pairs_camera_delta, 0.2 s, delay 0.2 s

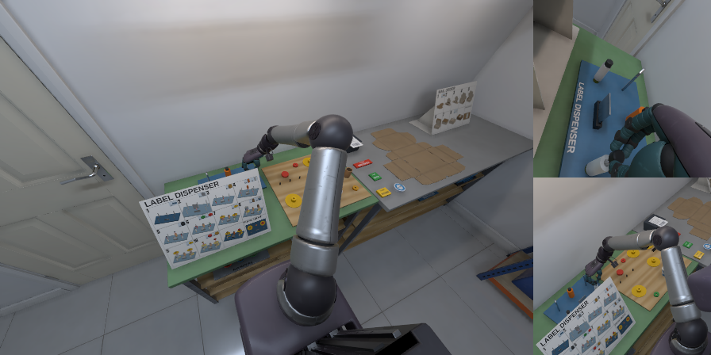R -74 -32 896, 0 67 75, -100 -1 0, 9, tips 15 35 124, 24 59 125, 6 59 125, -10 42 56, -22 42 51. Base. Camera 763, 0 -67 -75

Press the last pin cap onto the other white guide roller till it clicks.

position x=+1 y=+13 z=+16 rotation rx=+0.0 ry=-0.3 rz=+0.3 grip=-9 thumb thumb_x=+2 thumb_y=+18 thumb_z=-7 index index_x=-2 index_y=-10 index_z=-3 middle middle_x=+0 middle_y=-9 middle_z=-4 ring ring_x=+0 ring_y=+0 ring_z=+0 little little_x=+1 little_y=+0 little_z=+0
